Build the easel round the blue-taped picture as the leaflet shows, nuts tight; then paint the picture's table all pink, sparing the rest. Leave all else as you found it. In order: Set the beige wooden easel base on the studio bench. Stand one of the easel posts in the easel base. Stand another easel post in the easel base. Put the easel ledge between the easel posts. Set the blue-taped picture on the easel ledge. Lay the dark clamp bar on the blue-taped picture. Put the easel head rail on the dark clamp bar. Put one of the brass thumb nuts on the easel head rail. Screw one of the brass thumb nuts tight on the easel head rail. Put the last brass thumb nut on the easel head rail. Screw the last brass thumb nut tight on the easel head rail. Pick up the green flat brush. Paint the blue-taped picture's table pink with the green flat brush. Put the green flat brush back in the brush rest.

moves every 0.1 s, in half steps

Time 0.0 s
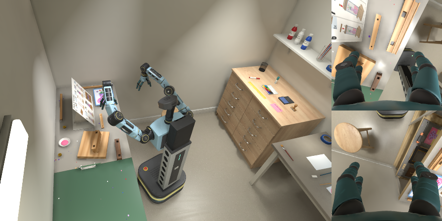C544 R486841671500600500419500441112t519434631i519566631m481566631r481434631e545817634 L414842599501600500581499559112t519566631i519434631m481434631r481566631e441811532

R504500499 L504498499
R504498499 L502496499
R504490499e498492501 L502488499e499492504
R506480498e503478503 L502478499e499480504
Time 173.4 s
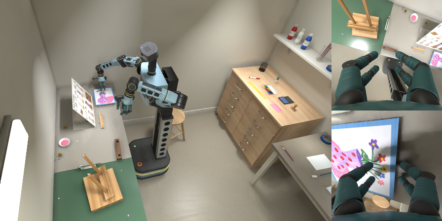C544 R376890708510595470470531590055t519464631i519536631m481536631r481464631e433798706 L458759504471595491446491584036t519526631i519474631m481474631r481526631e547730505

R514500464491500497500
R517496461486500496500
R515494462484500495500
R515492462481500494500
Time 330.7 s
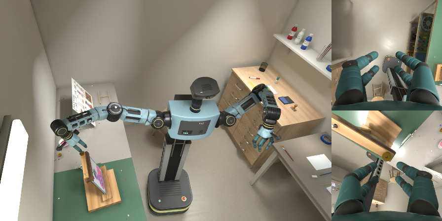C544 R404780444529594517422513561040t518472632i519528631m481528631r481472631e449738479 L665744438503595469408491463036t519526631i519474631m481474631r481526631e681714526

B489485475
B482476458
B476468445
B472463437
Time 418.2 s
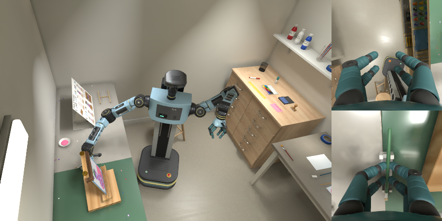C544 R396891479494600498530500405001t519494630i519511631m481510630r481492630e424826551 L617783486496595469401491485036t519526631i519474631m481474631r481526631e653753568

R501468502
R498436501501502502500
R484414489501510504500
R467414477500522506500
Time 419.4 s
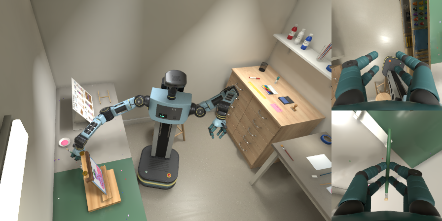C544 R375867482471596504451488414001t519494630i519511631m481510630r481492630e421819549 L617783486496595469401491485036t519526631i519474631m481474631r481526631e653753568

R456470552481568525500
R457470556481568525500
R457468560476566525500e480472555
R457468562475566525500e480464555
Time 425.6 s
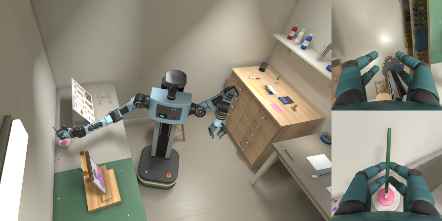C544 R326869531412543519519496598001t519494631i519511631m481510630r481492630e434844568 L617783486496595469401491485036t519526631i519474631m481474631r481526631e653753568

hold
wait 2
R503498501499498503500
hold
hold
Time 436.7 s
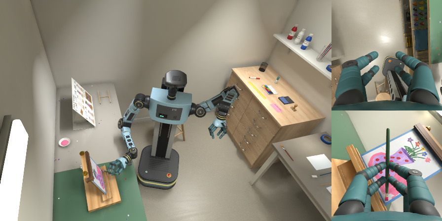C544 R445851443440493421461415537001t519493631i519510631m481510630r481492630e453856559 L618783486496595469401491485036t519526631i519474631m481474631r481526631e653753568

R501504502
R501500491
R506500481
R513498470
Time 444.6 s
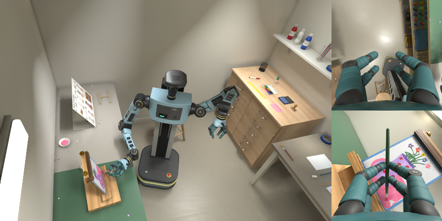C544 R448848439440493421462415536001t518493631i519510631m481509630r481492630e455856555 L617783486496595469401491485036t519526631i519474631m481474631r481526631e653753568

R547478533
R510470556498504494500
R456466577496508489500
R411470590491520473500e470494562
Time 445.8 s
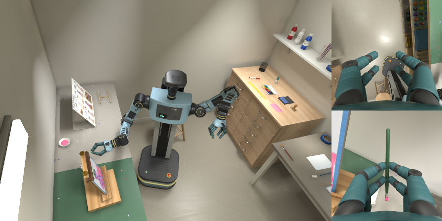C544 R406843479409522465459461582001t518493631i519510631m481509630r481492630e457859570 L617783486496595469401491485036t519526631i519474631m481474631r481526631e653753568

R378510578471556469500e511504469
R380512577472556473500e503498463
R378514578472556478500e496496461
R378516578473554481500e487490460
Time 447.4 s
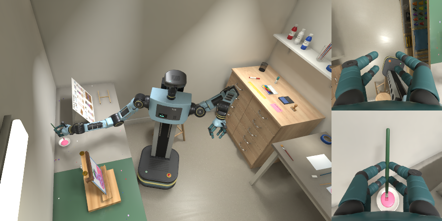C544 R325857530411542519520498598001t519493631i519510631m481509630r481492630e438847561 L617783486496595469401491485036t519526631i519474631m481474631r481526631e653753568

hold
R498498507
hold
hold
hold
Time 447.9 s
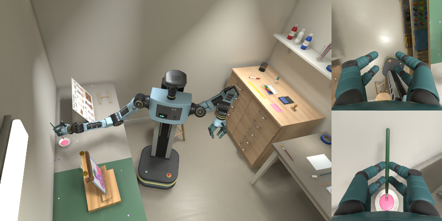C544 R324857531411542519520498598001t519493631i519510631m481509630r481492630e437846561 L617783486496595469401491485036t519526631i519474631m481474631r481526631e653753568

hold
hold
R503498501
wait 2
R507518502499500498500
R513538500
R517552501
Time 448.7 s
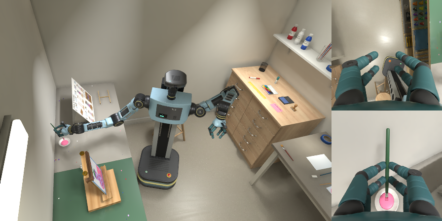C544 R325860531412543519520498598001t519493631i519510631m481509630r481492630e438847561 L617783486496595469401491485036t519526631i519474631m481474631r481526631e653753568

R516552499
R513542500
R507532502e504504505
R499518511
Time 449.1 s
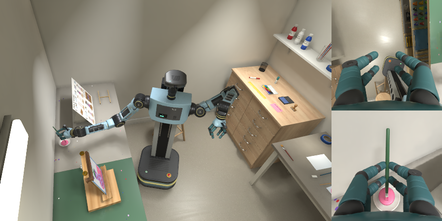C544 R327869531412543519520498598001t519493631i519510631m481509630r481492630e440849562 L617783486496595469401491485036t519526631i519474631m481474631r481526631e653753568

R494508519
R485500518
R480498509
R481498494
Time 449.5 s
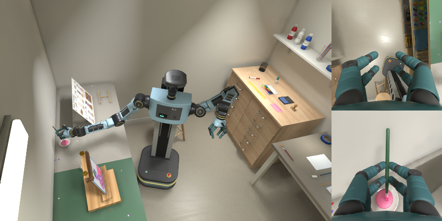C544 R325870533412543519520498598001t519493631i519510631m481509630r481492630e439848562 L617783486496595469401491485036t519526631i519474631m481474631r481526631e653753568

R487498485
R500498481
R509496482500500500500t499525485i500461469
R513488487
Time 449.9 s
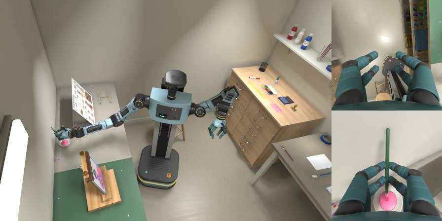C544 R324870530412543519520498598001t519493631i519510631m481509630r481492630e438846560 L617783486496595469401491485036t519526631i519474631m481474631r481526631e653753568

R507472496
R506448506
R512430511
R549434490503496501500e519520519
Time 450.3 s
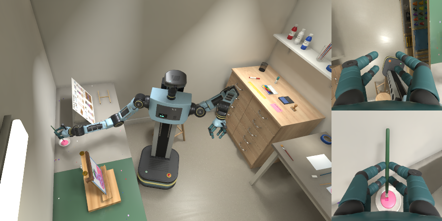C544 R325862530412543519520498598001t519493631i519510631m481509630r481492630e438847560 L617783486496595469401491485036t519526631i519474631m481474631r481526631e653753568

R589450463505488503500e541534522
R619466440509478503500e558544529
R629472431515470506500e562542535
R632476428517464507500e557538540
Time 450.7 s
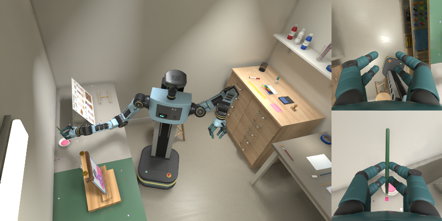C544 R343855521409541510508493599001t519493631i519510631m481509630r481492630e447853565 L617783486496595470401492485036t519526631i519474631m481474631r481526631e653753568

R630478426518462509500e551530540
R630478426518460511500e544522538
R627478425519460513500e537516536
R628478422520458517500e529510532
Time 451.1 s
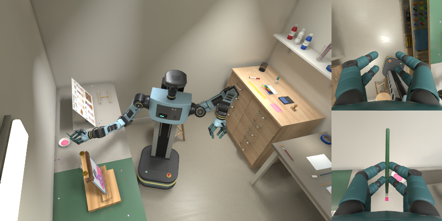C544 R366850507406535492485481597001t519493631i519510631m481509630r481492630e455858572 L617783486496595470401491485036t519526631i519474631m481474631r481526631e653753568

R628478421520458517500e521506527
R626480421521460518500e515504520
R626480421521460520500e508502512
R625480419522460522500e501502504
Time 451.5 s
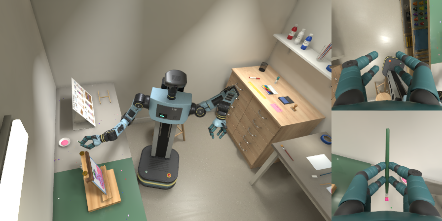C544 R389846492407526473465466588001t519493631i519510631m481509630r481492630e458859576 L617783486496595470401491485036t519526631i519474631m481474631r481526631e653753568

R625480417521460525500e499500496
R622482416519460525500e496500487
R621484414519460527500e494500477
R621486412518462530500e496500468
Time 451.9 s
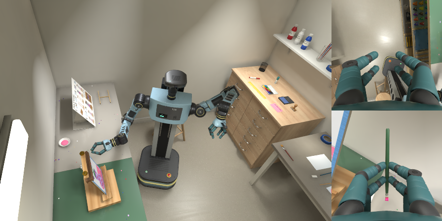C544 R411843477413517455453450572001t519493631i519510631m481509630r481492630e458859574 L617783486496595469401491485036t519526631i519474631m481474631r481526631e653753568

R620486410516462530500e497500459
R618490409517464532500e499498452
R617492407515464533500e504498446
R616496403516466535500e507498439
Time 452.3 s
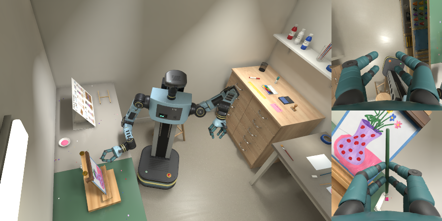C544 R432840460421506438451433556001t519493631i519510631m481509630r481492630e458859565 L617783486496595469401491485036t519526631i519474631m481474631r481526631e653753568

R615498400514466536500e512496433
R610504397512468536500e515494430
R604510394511470532500e522490426
R597522391508478525500t501526485i499461470m499462470e535486415
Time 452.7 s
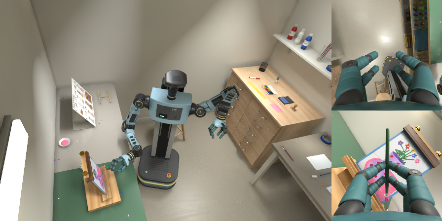C544 R451841441433496426458419542001t519493631i519510631m481509630r481492630e462858552 L618783486496595469401491485036t519526631i519474631m481474631r481526631e653753568

R588530389506484517500
R567532402
R545530426
R522520459
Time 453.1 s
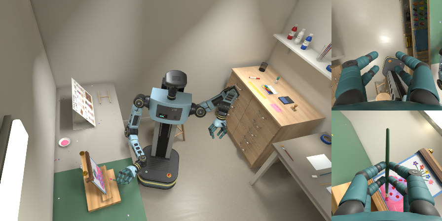C544 R464846424438493422462415538001t519493631i519510631m481509630r481492630e470855538 L618783486496595469401491485036t519526631i519474631m481474631r481526631e653753568

hold
R501502497
hold
R499500503500498500500
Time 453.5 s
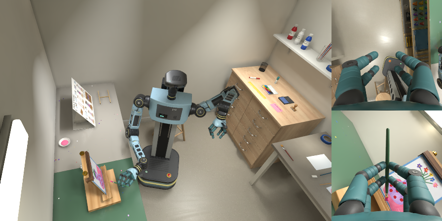C544 R466847421439493421461416537001t519493631i519510631m481509630r481492630e471854536 L618783486496595469401491485036t519526631i519474631m481474631r481526631e653753568

hold
hold
hold
R498498501
R489502497
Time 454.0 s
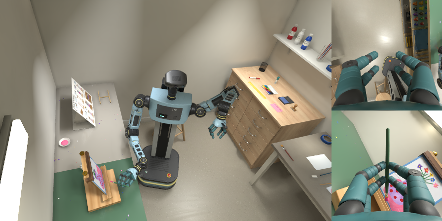C544 R466847421440493421461415537001t519493631i519510631m481509630r481492630e471854536 L618783486496595469401491485036t519526631i519474631m481474631r481526631e653753568

R472508492
R456512489
R449516487
R456514489
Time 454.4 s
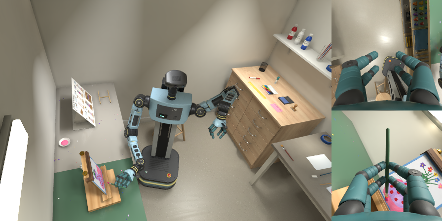C544 R459849419439493421461415537001t519493631i519510631m481509630r481492630e469853536 L618783486496595469401491485036t519526631i519474631m481474631r481526631e653753568

R468510493
R480504496
R484502497
R489502497
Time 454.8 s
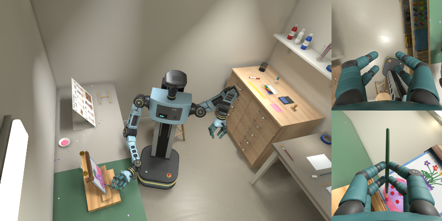C544 R455851418440493421461415537001t519493631i519510631m481509630r481492630e467853535 L618783486496595469401491485036t519526631i519474631m481474631r481526631e653753568

hold
R499500496
R503498491
R508498479
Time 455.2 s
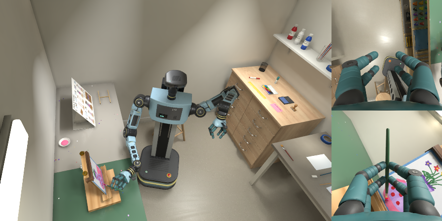C544 R455851417439493421461415537001t519493631i519510631m481509630r481492630e467852534 L618783486496595469401491485036t519526631i519474631m481474631r481526631e653753568

R511500469
R514500464t499526484r500537470
R515500462
R515498462
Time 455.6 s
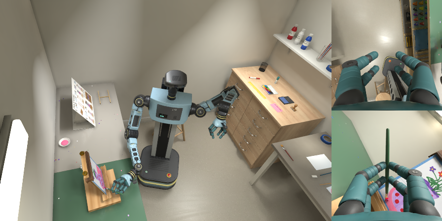C544 R457851410439493421462415537001t519493631i519510631m481509630r481492630e471849528 L618783486496595469401491485036t519526631i519474631m481474631r481526631e653753568

R515498462
R512498465
R510498472
R507498483
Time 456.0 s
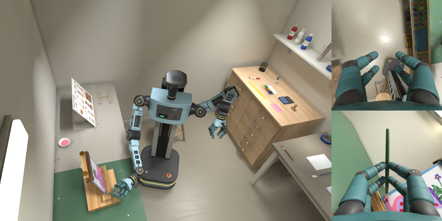C544 R460851404439493421462415537001t519493631i519510631m481509630r481492630e475843521 L618783486496595469401491485036t519526631i519474631m481474631r481526631e653753568

R502500493
R497494499
R494486500
R492474501
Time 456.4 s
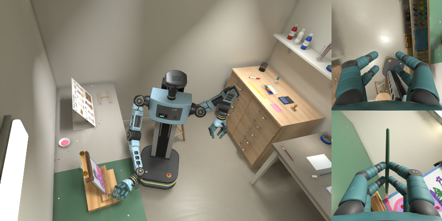C544 R460850402439493421461415537001t519493631i519510631m481509630r481492630e476842520 L618783486496595469401491485036t519526631i519474631m481474631r481526631e653753568

R489464499
R487458498
R485456499
R487454498
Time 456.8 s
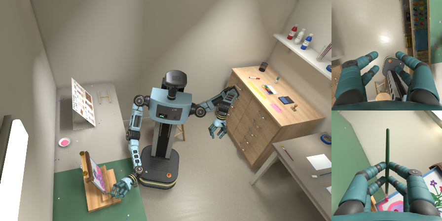C544 R458843402439494421461415537001t519493631i519510631m481509630r481492630e474842520 L618783486496595469401491485036t519526631i519474631m481474631r481526631e653753568

R487454498
R487458498
R489468499
R492478501
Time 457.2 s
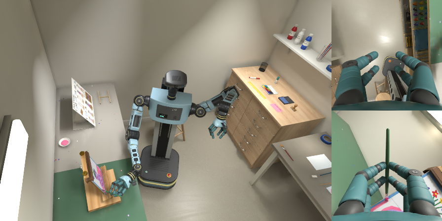C544 R456836401439494421461415537001t519493631i519510631m481509630r481492630e473842519 L618783486496595469401491485036t519526631i519474631m481474631r481526631e653753568

hold
R495494504
R496498508
R495500510
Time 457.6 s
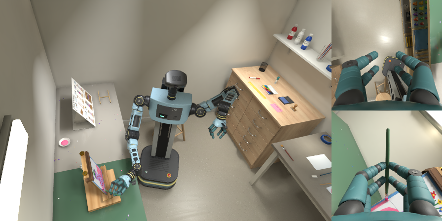C544 R456835401439493421461416537001t519493631i519510631m481509630r481492630e473842520 L618783486496595469401491485036t519526631i519474631m481474631r481526631e653753568

R494500513
R493500511
hold
R499502504
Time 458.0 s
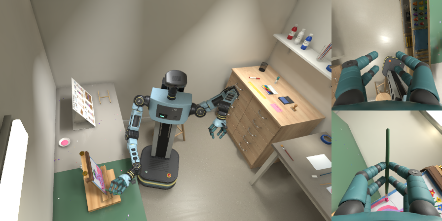C544 R455835402439493421461415537001t519493631i519510631m481509630r481492630e472843521 L618783486496595469401491485036t519526631i519474631m481474631r481526631e653753568

R501510504
R503516503
R503518503
R501516504
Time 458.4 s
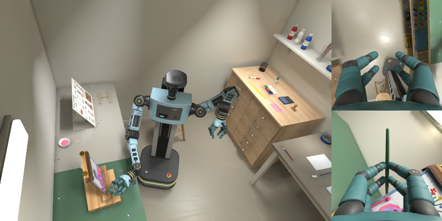C544 R456837403439493421461415537001t519493631i519510631m481509630r481492630e472843521 L618783486496595469401491485036t519526631i519474631m481474631r481526631e653753568

hold
hold
hold
hold
hold
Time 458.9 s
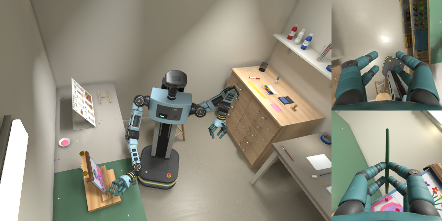C544 R456839403439493421461415537001t519493631i519510631m481509630r481492630e473843521 L618783486496595469401491485036t519526631i519474631m481474631r481526631e653753568

R499508503
R502516506
R504526507
R506532506
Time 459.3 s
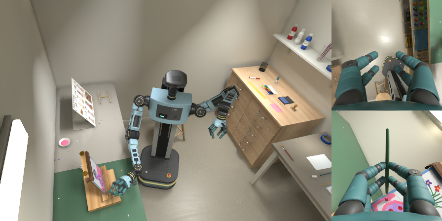C544 R457842404439493421461415537001t519493631i519510631m481509630r481492630e473844522 L618783486496595469401491485036t519526631i519474631m481474631r481526631e653753568

R506536506
R506536506
R506530504
R503520503
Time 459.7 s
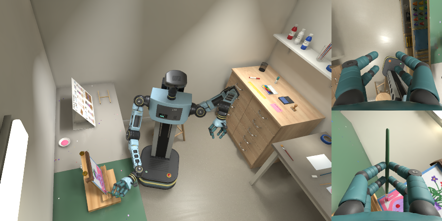C544 R459848404439493421462415537001t519493631i519510631m481509630r481492630e474844522 L618783486496595469401491485036t519526631i519474631m481474631r481526631e653753568

R501512502
R497504505
R495500512
R490500520
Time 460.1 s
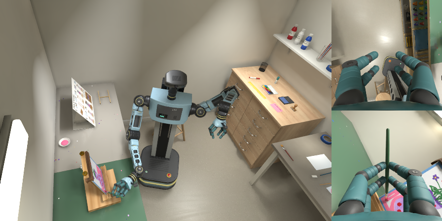C544 R459849405439493421461415537001t519493631i519510631m481509630r481492630e474845523 L618783486496595470401491485036t519526631i519474631m481474631r481526631e653753568

R488500527
R488500527
R490500520
hold
